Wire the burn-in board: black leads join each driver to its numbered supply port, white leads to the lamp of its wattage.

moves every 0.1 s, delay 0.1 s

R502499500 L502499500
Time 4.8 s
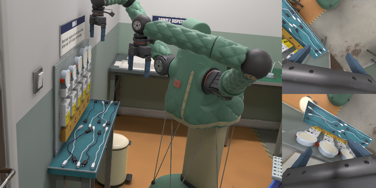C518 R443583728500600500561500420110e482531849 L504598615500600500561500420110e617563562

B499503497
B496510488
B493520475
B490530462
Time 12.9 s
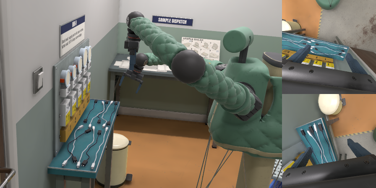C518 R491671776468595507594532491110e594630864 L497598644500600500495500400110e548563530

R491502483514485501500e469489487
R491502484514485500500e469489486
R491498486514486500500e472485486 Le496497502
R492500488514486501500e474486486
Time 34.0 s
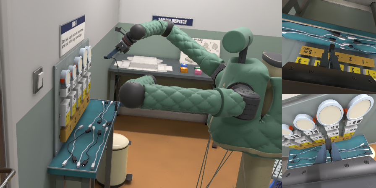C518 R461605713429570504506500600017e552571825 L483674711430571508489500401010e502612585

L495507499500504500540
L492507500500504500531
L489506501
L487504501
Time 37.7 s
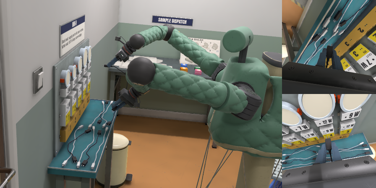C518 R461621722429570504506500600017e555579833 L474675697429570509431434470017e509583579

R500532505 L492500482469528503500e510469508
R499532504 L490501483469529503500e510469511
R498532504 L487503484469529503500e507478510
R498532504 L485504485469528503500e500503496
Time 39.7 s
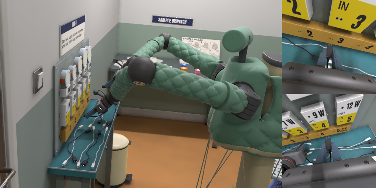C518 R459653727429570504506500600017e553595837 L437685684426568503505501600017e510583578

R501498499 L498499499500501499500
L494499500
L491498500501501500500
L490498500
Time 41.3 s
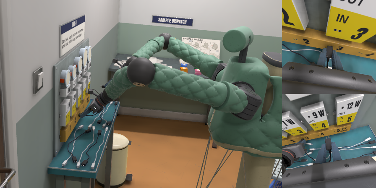C518 R459653727429571504506500600017e552596837 L430685684427568504506500600017e509584579

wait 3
L499499499
L500499499
L501499499
L502499499
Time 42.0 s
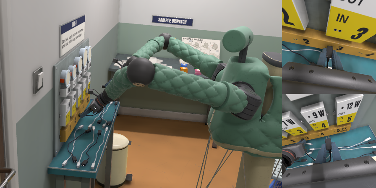C518 R459653727429570504506500600017e553596837 L430685684427568504506500600017e509584579

hold
hold
hold
L503499499500500499511
hold
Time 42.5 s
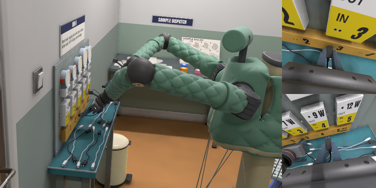C518 R459653727429570504506500600017e553595837 L430685684427568504506500600017e509584579

hold
L501498499
hold
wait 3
L502497499
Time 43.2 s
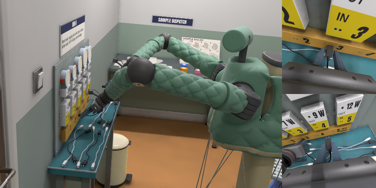C518 R459653727429570504506500600017e553595837 L431685684427569504506500600028e509584579

L505495499
L510491498
L518487497e503493497
L527483495e506489493
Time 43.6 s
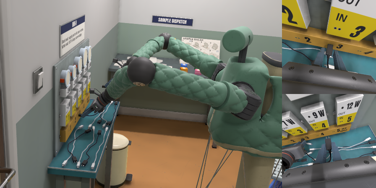C518 R459653727429570504506500600017e553595837 L433683684427569504506500600028e510583578

L537480492e509487489
R501499497 L547480489e511487484
R500499493 L554480488e512487482
R498501486 L556483484e513488480
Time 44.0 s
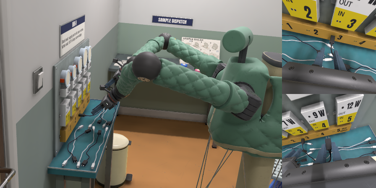C518 R459653727429570504506500600017e553596837 L449676681427568505506500600028e514576572

R497504478501500500500 L555485478500498500500e514489479
R496506469 L545488471500494500500e513492478
R494507461 L536490462500490499500e514495475
R493508456501500501500 L521492452500486499500e515498472
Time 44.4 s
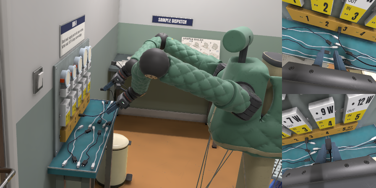C518 R457655717429571505506499600017e546595830 L469670671427568501502500600028e521570563

R492509452 L509494442500482499500e516506466
R492509453 L500496435501479499500e516523457
R491509456 L495497431501477498500e517526456
R489508462500501501500 L494498430500477498500
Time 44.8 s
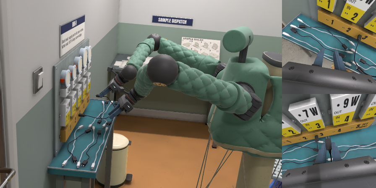C518 R453660699429570505506498600017e533595815 L472669647430569484476499597028e528572548

R486506469 L494496436500478499500
R483507478 L495497443500480499500e516525468
R480506485 L495497453500483499500e512527473
R480505490 L497499467499488500500
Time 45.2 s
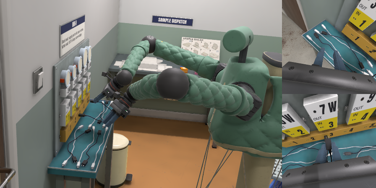C518 R446663687429570506507498600017e524597802 L469668622439571465449499586028e537580531

R483503493 L498497479499492500500
R488502497 L500497490499496500500
R493500499 L501497496
R497499499
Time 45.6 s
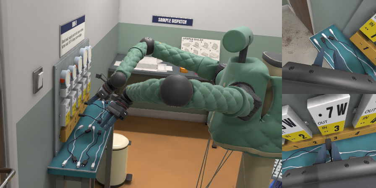C518 R439665684428570506507498600017e521599797 L468668613443571458441500580028e540584526

hold
hold
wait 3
R501498502 L501498502
L501498503
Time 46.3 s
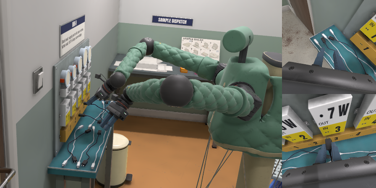C518 R439665684428570506507498600017e520599796 L468668613443571458441500580028e541584526

hold
hold
hold
R498499501 L499502498500497500495
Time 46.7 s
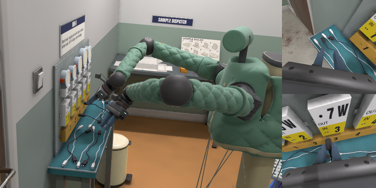C518 R439665684428570506507498600017e521599797 L468668614443571458441500580028e540584526

R494499502500500499500 L496506494500494500500
R491499502499499499500 L490514488500488500500
R489499501499499499500 L486519483500482500500
R489499502 L483524479500479500500
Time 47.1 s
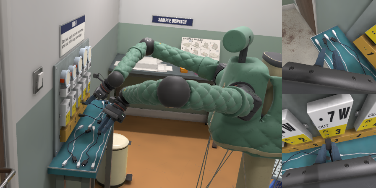C518 R436665684429570505506499600017e520600796 L465672610449571452431500573023e538585528

R489498501 L482526477500477500500e479518517
R489498502 L482528475500476501500e479519518
R487499502 L482527477499476501500
R487499502 L484528478500478500500
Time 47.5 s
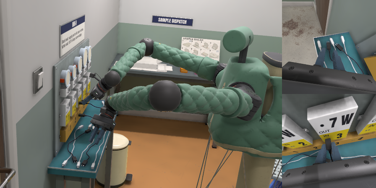C518 R432665684430571505506499600017e520600795 L457684600467571438412500547023e532592533

R487499502 L485529480500481500500
R490499502 L488530483500487500500
R493499502 L492528487500493500500
R497499502 L496522492e493513506
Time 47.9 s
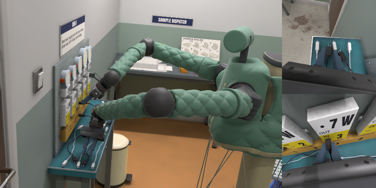C518 R432665684431572505506499600017e520601795 L451696593483571432403500524023e526600537

R501499502 L500515496
L501507500
R501499501 L502503501
hold
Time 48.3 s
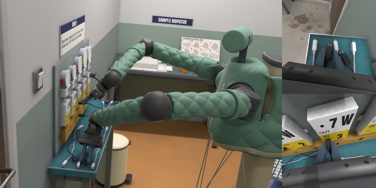C518 R432665684430571505506499600017e520601796 L450703591484571432403500523023e525604537

hold
hold
hold
R501498501500500500511 L501498501499500500477
hold
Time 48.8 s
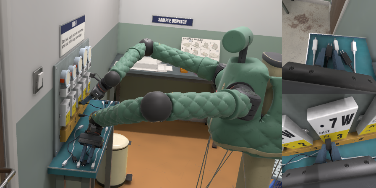C518 R432665684429571505506499600017e520601796 L450703591483571432403500523023e525604537

hold
hold
hold
hold
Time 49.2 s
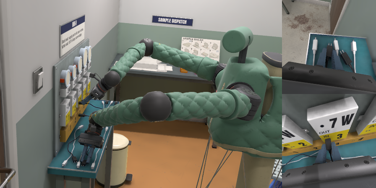C518 R432665684429571505506499600027e520601796 L450703591483571431403500523017e525604537

hold
hold
R501499501
Re498502497
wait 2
R503497501
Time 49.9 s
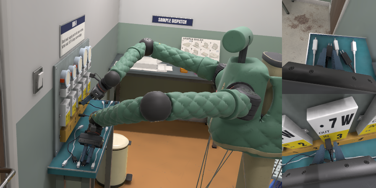C518 R432665684429571505506499600028e520600796 L450703591483571431403500523017e525604537

R506493501
R511488500
R517483500
R518483500
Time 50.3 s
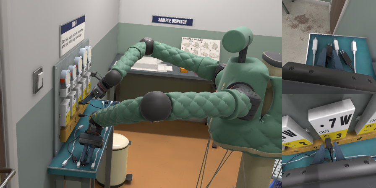C518 R434663684429571505506499600028e521599796 L450703591484571431403500523017e525604537

R514486500
R508491500
R504495500
hold
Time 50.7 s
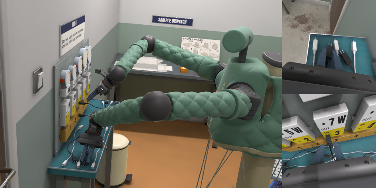C518 R439658684429571505506499600028e522596798 L450703591483571431403500523017e525604537

hold
hold
R501498501500500500481
hold
hold
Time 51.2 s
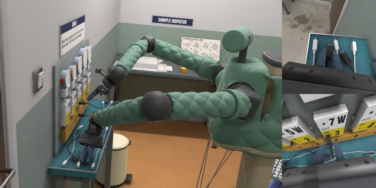C518 R439658684430571505506499600019e522596798 L450703591483571431403500523017e525604537

hold
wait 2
R505498500498502500500
R511497500495505500500
R522496498490510501500
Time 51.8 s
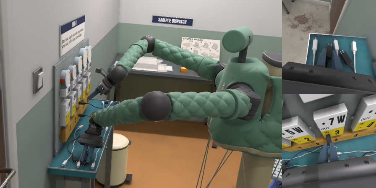C518 R440658684430571505508501600008e522596798 L450703591484571431403500523017e525604537

R536495496484516501500e499512503
R547494493478522501500e499515505
R555494490473527502500
R555497488471529502500
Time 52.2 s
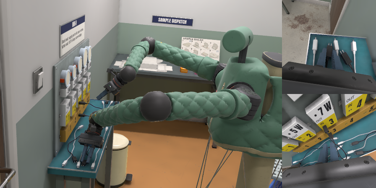C518 R455656681430571505532525591008e523599800 L450703591483571431403500523017e525604537

R551500485470530501500
R545503483470530501500
R538506481471530501500
R533509480470530502500 L501496500
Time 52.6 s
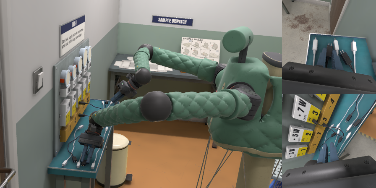C518 R475656674430571505562558553008e520610798 L450703591484571431403500523017e525604537

R528511480470530502500e489543478 L501493500e497503503
R524512480470530502500e490545477 L502486501500501500500e499498502
R519513479470530501500e492548475 L503479502500502500500e501492501
R515515479470530501500e494547475 L504472503500505500500
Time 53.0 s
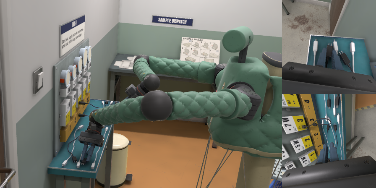C518 R486661666429571505571571496008e515627789 L451700591483571431403500524017e525603537

R511515480470530502500e495528477 L507466504500509500500
R508517481470530502500e495511480 L510463506500515500500
R505516483470530502500e497520482 L514464507500519500500
R502516485470530502500e498523486 L515465509500521500500
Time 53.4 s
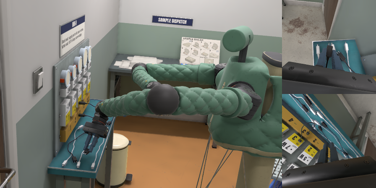C518 R489668657430571505555558440008e512638779 L453687592472571435408500539017e530595533

R500516487470530501500e500528487 L514463511500523500500
R496513490471529502500e503534490 L512460513500523500500
R494514492471529502500e507547491 L511455516500523500500
R490511495475525502500 L508450519500522500500
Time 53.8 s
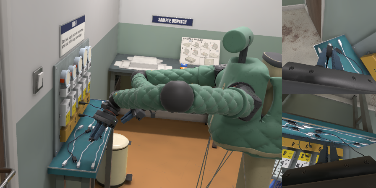C518 R488675652430571505520526406008e512649773 L459672597453571448425500566017e541588524

R485509497480519501500 L505444521500521500500
R481507499487512501500 L503441524500521500500e518483492
R480503501493506501500 L502443527500520500500e515482495
R482500502 L500448532500520501500e509483500
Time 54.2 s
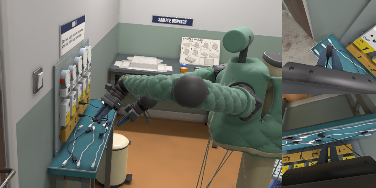C518 R482679651430571504496502400008e515663771 L461650605440571464449500586017e551580518

R488498502 L498457537500519500500e501486505
R495498501 L495467543500519500500e492488512
R499499500500500500500 L493478550500518500500e484490518
R502499500 L492486554500517501500e478492523
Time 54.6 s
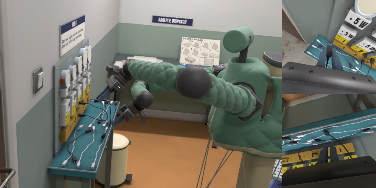C518 R477679651430571504495500400008e515663772 L459634621432571481473500596017e553573520

L491490557500517500500e475493526
L492488553501516500500e477494526
R502498501 L495485547501514500500e482494522
R503498500 L497477536501511501500
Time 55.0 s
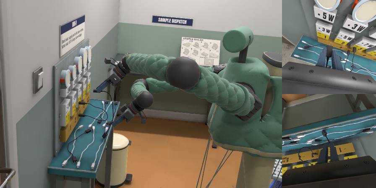C518 R477679651430571504495500400008e515663772 L456630643430571497496500600017e545568530

R503498500 L500470525500508501500
R503495501 L502465514500504500500
R504491501 L504461507
R505486501 L505461503e505488504
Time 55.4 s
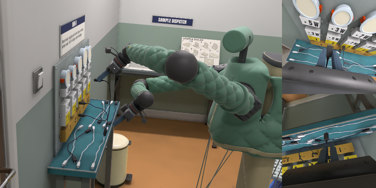C518 R478678651430571504495500400008e515663771 L455618652430571504506500600017e544564534

R506483500 L505466501e505489503
R506482500 L503474501e503492502
R504486501 L502483501
R502492501 L501490501
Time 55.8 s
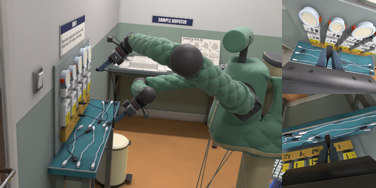C518 R480672651430571504495500400008e514661770 L457606652430571504506500600017e547558535

hold
hold
R502498501
hold
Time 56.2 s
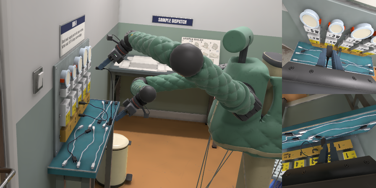C518 R480672651430571504495501400008e514660770 L457604652430571504505500600017e547558535

hold
hold
hold
hold
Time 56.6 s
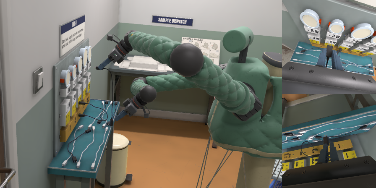C518 R480671651430571504495501400008e514660770 L457604652430571504505500600017e547558535

hold
hold
R501499501500498500532
R500501501500496500500
